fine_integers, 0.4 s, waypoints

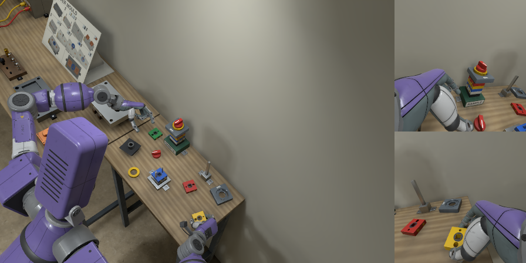R 515 -196 15, 24 63 -74, 94 -35 0, 29, tips 15 15 124, 16 73 125, 6 44 71, -10 40 63. L 572 245 122, -1 -70 -71, -100 2 0, 42, tips 16 -7 125, 15 -86 126, 6 -44 74, -10 -40 66. Base. Camera 52 -519 1310, 45 40 -80, 75 -66 9
51500,-19631,1503,-21366,-14781,-8303,2862,1513,1500,12439,1562,7346,12532,629,4377,7126,-996,4033,6324,57184,24493,12171,17437,-17779,7222,4226,1564,-750,12451,1533,-8563,12564,628,-4388,7384,-1007,-3983,6559,0,0,0

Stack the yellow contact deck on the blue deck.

51511,-19653,4279,-21366,-14783,-8311,1296,1613,2800,12239,1624,6182,12337,631,4382,6644,-996,4036,5862,57183,24495,12180,17437,-17778,7222,4230,1560,-760,12453,1546,-8600,12560,630,-4357,7319,-1006,-3982,6568,-18,13,-1
